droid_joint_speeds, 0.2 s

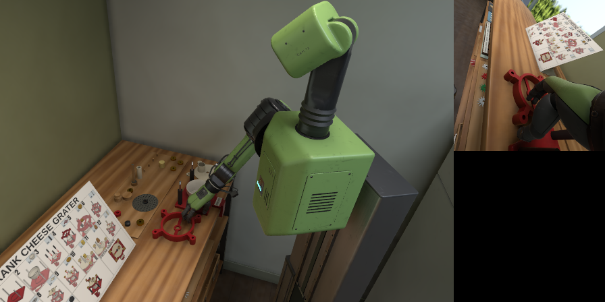R joints -55 55 99 -2 29, 200 -420 898, 8 -19 -98, 92 40 0, 61, tips 15 9 124, 24 85 126, 6 85 125, -10 40 66. Torso joints 915. Base. Camera 367 503 1849, -23 -80 -56, -97 22 9

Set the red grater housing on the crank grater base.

[0.14, -0.22, -0.05, -0.17, 0.02, 0.36, 0.000, 0.000, 0.000, 0.000, 0.000, 0.000, 0.000, 0.000, 0.000, 0.000, 0.000, 0.000, 0.000, 0.000, 0.000, 0.00]
